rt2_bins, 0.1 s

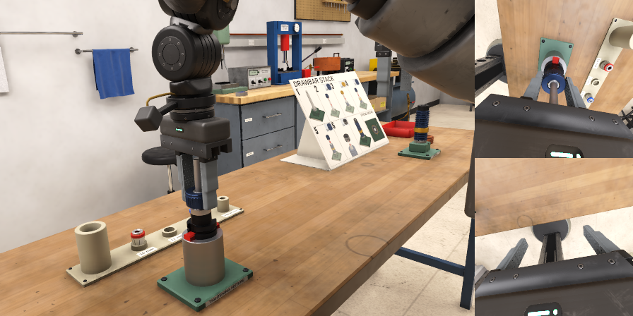R 330 -121 1072, 0 0 -100, 0 -100 0, 110. L 454 307 947, -1 0 -100, 100 -8 -1, 42. Base. Camera 46 660 1154, 65 -71 -27, -74 -67 -4

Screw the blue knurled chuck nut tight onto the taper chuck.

0 128 128 128 128 128 128 0 128 128 128 127 128 105 185 128 128 128
